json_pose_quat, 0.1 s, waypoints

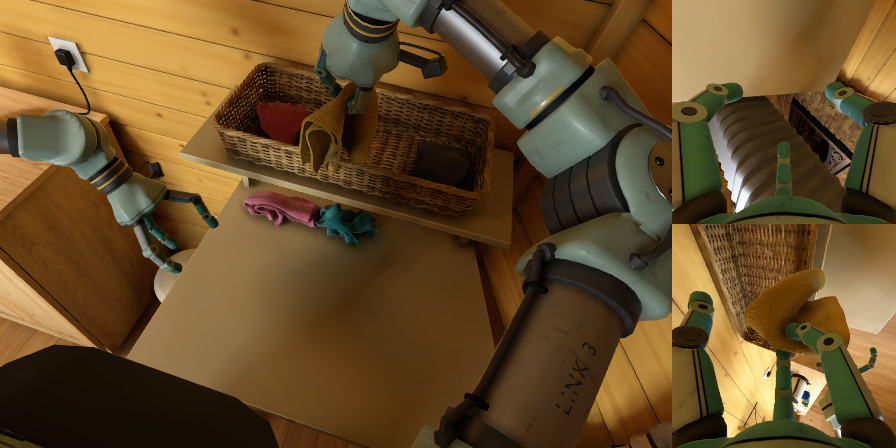R 604 -67 545, 40 19 -90, -83 49 -27, 59, tips 0 -88 145, 12 4 148, -11 6 149. L 445 164 272, -4 -62 -79, 76 -53 38, 100, tips 0 58 147, 50 -29 146, -50 -29 146. Base. Camera 118 -174 874, 60 13 -79, 29 -95 7
{"right": {"position": [0.604, -0.067, 0.545], "rotation": [0.228, -0.506, 0.831, -0.022], "gripper": 0.059, "thumb": [0.000, -0.088, 0.145], "index": [0.012, 0.004, 0.148], "middle": [-0.011, 0.006, 0.149]}, "left": {"position": [0.445, 0.164, 0.272], "rotation": [0.290, 0.862, 0.388, -0.151], "gripper": 0.100, "thumb": [0.000, 0.058, 0.147], "index": [0.050, -0.029, 0.146], "middle": [-0.050, -0.029, 0.146]}, "base": [0.000, 0.000, 0.000]}

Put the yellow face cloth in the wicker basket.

{"right": {"position": [0.571, -0.065, 0.544], "rotation": [0.201, -0.455, 0.868, -0.018], "gripper": 0.044, "thumb": [0.000, -0.087, 0.145], "index": [0.007, 0.004, 0.147], "middle": [-0.008, 0.004, 0.147]}, "left": {"position": [0.449, 0.158, 0.274], "rotation": [0.317, 0.821, 0.428, -0.204]}}
